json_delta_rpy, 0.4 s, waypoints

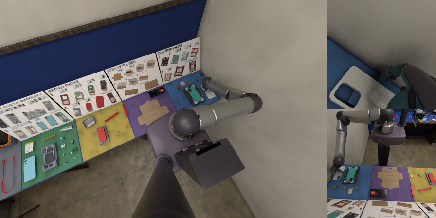R 330 -480 26, -1 0 -100, 1 -100 0, 88, tips 15 -5 125, 24 98 125, 6 98 125, -10 40 67, -21 39 59. Base. Camera -8 129 933, 33 -14 -93, -39 -92 0

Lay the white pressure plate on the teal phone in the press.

{"arm": {"position": {"x": -0.5, "y": -0.5, "z": -12.6}, "rotation": {"roll": -0.1, "pitch": 0.0, "yaw": 0.0}, "grip": 0.61, "thumb": {"thumb_x": 0.1, "thumb_y": 9.7, "thumb_z": 0.1}, "index": {"index_x": 0.0, "index_y": -9.2, "index_z": 0.0}, "middle": {"middle_x": 0.0, "middle_y": -10.3, "middle_z": 0.0}, "ring": {"ring_x": 0.0, "ring_y": 0.1, "ring_z": -0.1}, "little": {"little_x": 0.3, "little_y": -0.1, "little_z": 0.0}}, "base": {"forward": -0.1, "left": 0.0, "turn_left": 0.0}}
